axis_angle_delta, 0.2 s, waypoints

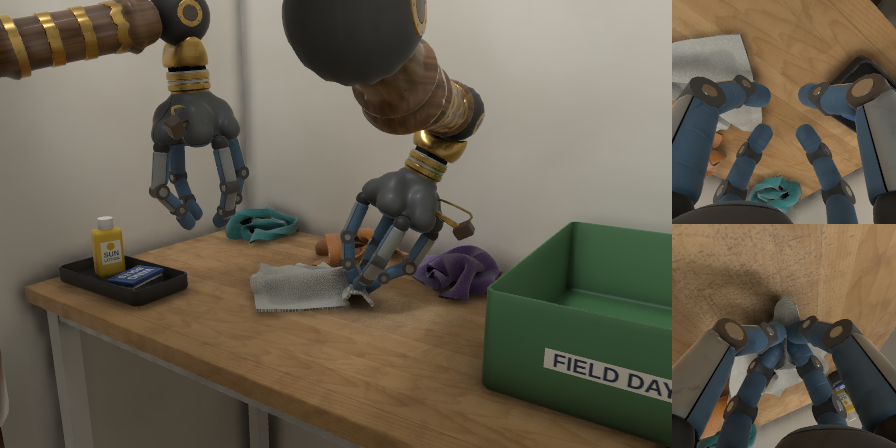R 541 -93 46, -27 38 -89, -43 77 46, 5, tips 0 -11 178, 14 3 179, 4 13 178, -15 1 179. L 430 119 146, 8 -2 -100, -97 22 -8, 45, tips 0 33 179, 32 0 179, 0 -32 179, -32 0 178. Base. Camera -181 -481 339, 83 50 -25, 52 -86 0

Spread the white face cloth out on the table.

right position: 0.0 0.0 0.0; rotation: 0.73 0.69 0.00 2.6; gripper: 0.0; thumb: 0.0 2.3 -1.5; index: -3.3 -0.3 -2.4; middle: -0.4 -3.2 -2.3; ring: 3.4 0.0 -2.5
left position: 0.6 -1.1 -0.9; rotation: 0.12 0.08 -0.99 7.1; gripper: 4.6; thumb: 0.0 0.0 0.0; index: 0.1 0.0 0.0; middle: 0.0 -0.1 0.0; ring: -0.1 0.0 0.0
base: 0.0 0.0 0.0
